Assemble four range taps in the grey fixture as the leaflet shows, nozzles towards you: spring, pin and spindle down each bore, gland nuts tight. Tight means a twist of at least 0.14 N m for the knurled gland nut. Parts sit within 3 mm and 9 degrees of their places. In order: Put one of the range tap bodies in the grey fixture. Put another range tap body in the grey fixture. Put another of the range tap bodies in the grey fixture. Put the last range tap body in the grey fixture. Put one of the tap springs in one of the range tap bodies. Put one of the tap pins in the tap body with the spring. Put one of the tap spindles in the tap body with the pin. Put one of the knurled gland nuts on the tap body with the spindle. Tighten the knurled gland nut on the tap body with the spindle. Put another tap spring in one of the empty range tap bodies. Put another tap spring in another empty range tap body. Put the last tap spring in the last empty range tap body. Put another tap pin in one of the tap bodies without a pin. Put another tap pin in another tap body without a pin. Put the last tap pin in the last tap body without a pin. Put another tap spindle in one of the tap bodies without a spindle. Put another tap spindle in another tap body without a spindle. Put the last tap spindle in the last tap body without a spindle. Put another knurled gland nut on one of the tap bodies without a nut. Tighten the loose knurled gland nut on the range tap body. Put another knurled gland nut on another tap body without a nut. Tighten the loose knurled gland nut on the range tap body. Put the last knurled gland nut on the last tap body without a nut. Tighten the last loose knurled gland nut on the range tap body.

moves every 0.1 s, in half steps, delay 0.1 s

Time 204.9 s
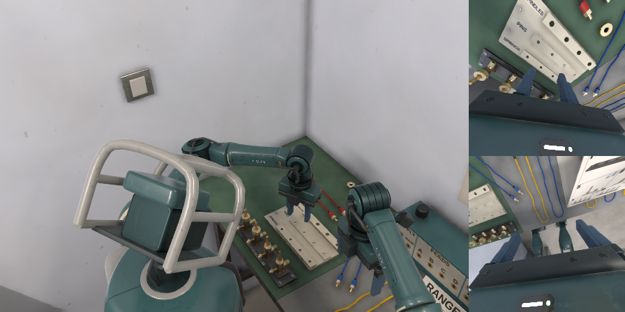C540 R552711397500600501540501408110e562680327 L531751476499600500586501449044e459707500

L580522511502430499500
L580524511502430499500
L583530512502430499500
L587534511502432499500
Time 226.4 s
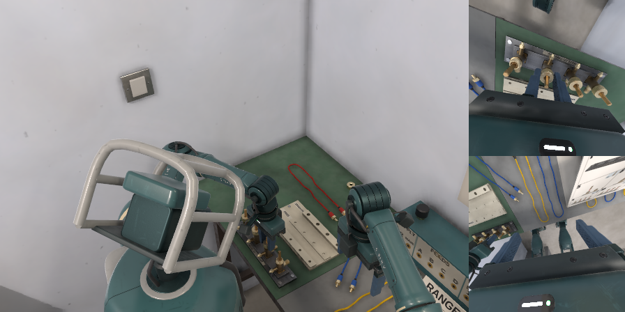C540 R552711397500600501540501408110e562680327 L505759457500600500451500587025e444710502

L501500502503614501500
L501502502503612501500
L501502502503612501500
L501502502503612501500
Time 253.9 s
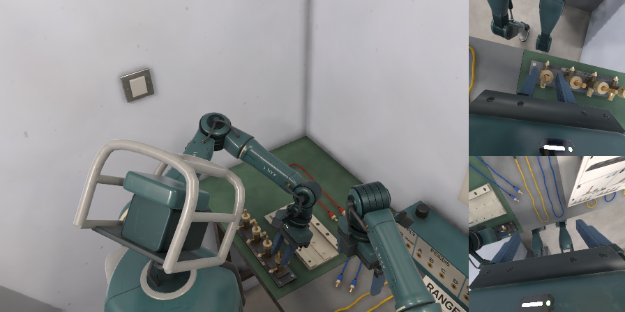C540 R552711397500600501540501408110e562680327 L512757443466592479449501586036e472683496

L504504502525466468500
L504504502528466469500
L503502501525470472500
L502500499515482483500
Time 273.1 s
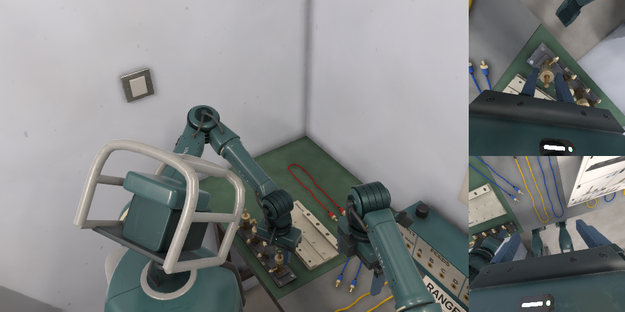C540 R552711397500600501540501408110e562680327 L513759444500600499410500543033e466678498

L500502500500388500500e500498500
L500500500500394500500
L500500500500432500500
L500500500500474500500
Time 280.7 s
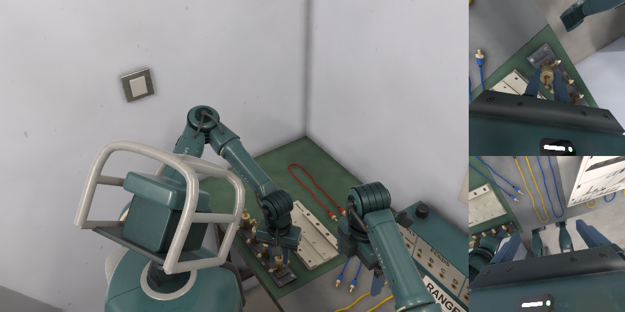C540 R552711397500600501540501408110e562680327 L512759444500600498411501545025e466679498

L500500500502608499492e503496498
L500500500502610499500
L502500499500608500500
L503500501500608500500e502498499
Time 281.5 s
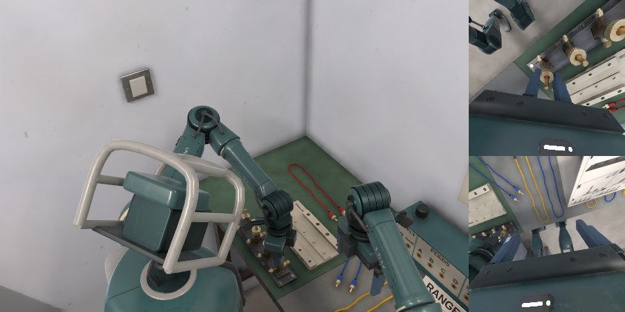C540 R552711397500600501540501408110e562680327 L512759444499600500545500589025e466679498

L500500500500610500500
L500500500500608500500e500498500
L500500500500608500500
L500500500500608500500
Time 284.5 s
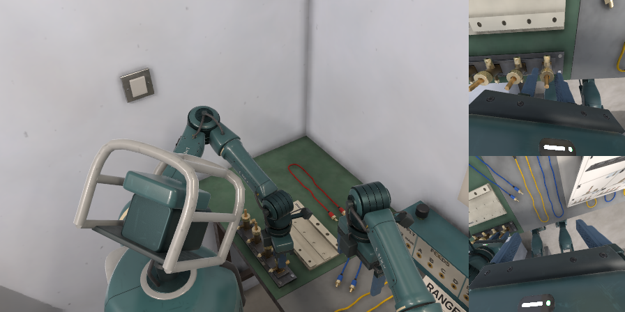C540 R552711397500600501540501408110e562680327 L512759444501600500521500402033e466679498

L500442500e485468498
L498420501
L497412499
L492416495
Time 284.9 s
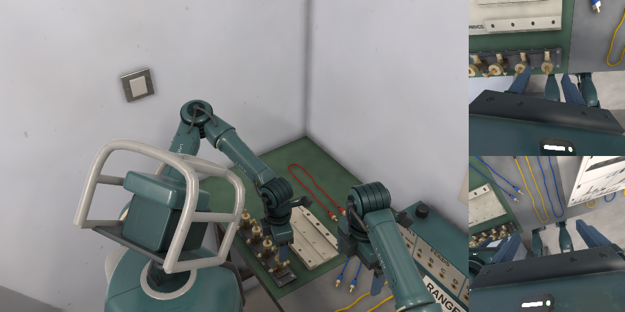C540 R552711397500600501540501408110e562680327 L512746445501600500521500402060e463674498

L489432493
L486464492
L486494492
L492506495
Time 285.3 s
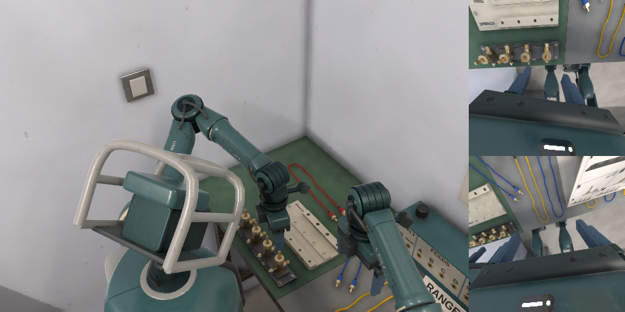C540 R552711397500600501540501408110e562680327 L509735443501600500521500402060e459669498

hold
hold
hold
hold
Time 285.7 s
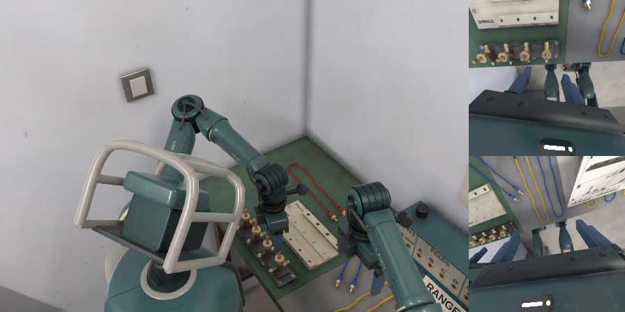C540 R552711397500600501540501408110e562680327 L509736443501600500521500402060e459669498

hold
hold
hold
hold
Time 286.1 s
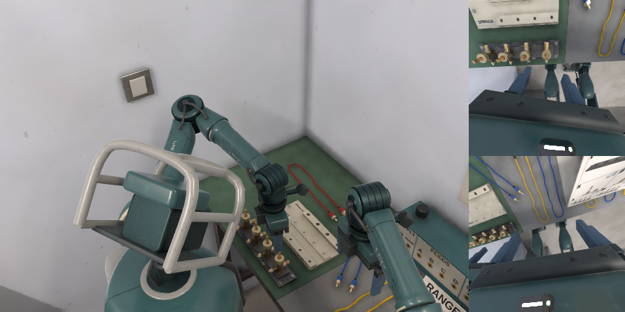C540 R552711397500600501540501408110e562680327 L509736443501600500521500402060e459669498

done
